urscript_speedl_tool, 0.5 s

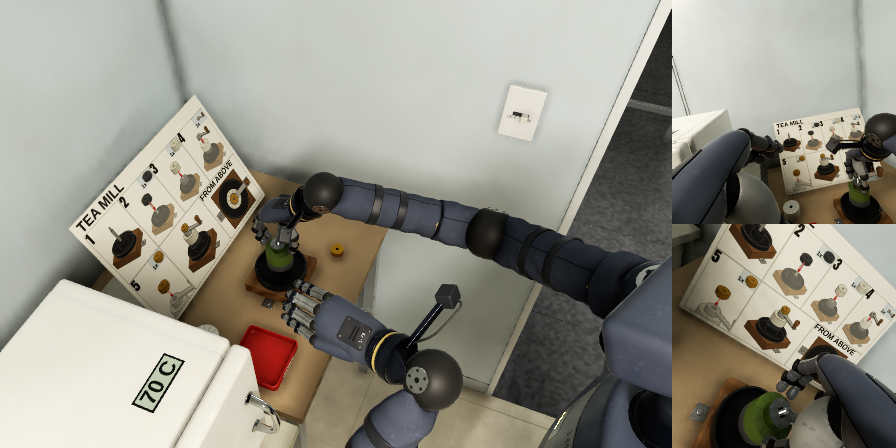R -118 982 770, 1 100 0, -86 1 51, 49, tips 15 15 124, 24 79 125, 6 79 125, -10 40 66, -21 39 59. L -6 776 488, -21 74 64, 86 45 -24, 96, tips 15 12 123, 21 -106 124, 4 -106 125, -13 -107 122, -28 -104 102. Camera 1109, 0 77 64, 100 0 0

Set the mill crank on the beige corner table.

speedl(in_tool([0.001, 0.001, 0.001, 0.00, 0.00, 0.02]), a=5) # right
rq_move(201) # right
set_thumb([0.002, 0.024, 0.000]) # right
set_index([0.000, -0.027, 0.000]) # right
set_middle([0.000, -0.030, 0.000]) # right
set_ring([0.000, 0.000, 0.000]) # right
set_little([0.000, 0.000, 0.000]) # right
speedl(in_tool([0.000, 0.000, 0.000, 0.00, 0.00, 0.00]), a=5) # left
rq_move(0) # left
set_thumb([0.000, 0.000, 0.000]) # left
set_index([0.000, 0.000, 0.000]) # left
set_middle([0.000, 0.000, 0.000]) # left
set_ring([0.000, 0.000, 0.000]) # left
set_little([0.000, 0.000, 0.000]) # left
